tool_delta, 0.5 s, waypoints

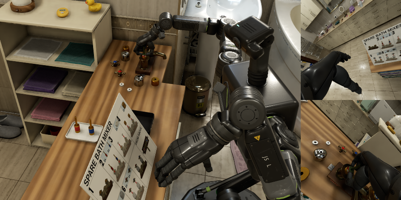R -13 947 1509, 0 100 0, -100 0 2, 9, tips 17 29 106, 18 62 108, 6 44 73, -10 40 65, -21 39 59. L 93 623 499, 0 100 0, 99 0 16, 96, tips 15 12 123, 21 -106 124, 4 -106 125, -13 -107 122, -28 -104 102. Base. Camera 1838, 1 64 77, 100 -2 0

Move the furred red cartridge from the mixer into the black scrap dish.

R500500492500500500491t501506498i501495498m500500494r500500494l501500496 B500500500
